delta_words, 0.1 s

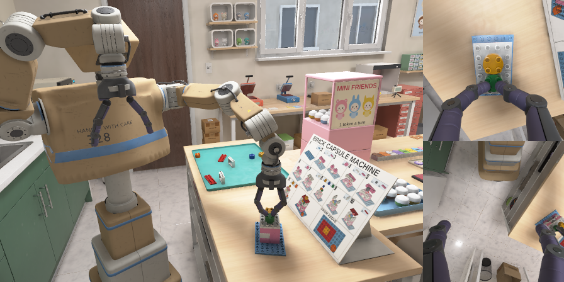R -240 211 689, 0 100 0, 80 0 60, 126, tips 0 -74 146, 0 74 147. L 168 524 778, 0 100 1, 99 0 -14, 6, tips 0 11 146, 0 -13 146. Base. Camera 629, -1 33 94, 100 4 0

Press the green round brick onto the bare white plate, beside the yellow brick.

R right 1 near 1 tipaway 0 L down 1 tipaway 0 open 6t500505500i500497500 B500500500
